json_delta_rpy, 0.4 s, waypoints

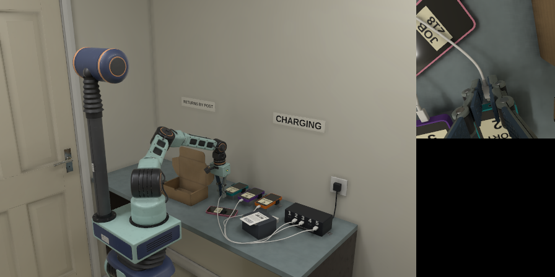R 664 188 55, 10 0 -99, 0 100 0, 11. Base. Camera -755 -1059 938, 69 66 -29, 69 -73 -1

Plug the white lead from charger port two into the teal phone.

{"arm": {"position": {"x": 11.2, "y": 0.4, "z": 0.5}, "rotation": {"roll": 0.1, "pitch": -0.1, "yaw": 0.0}, "grip": 0.00}}
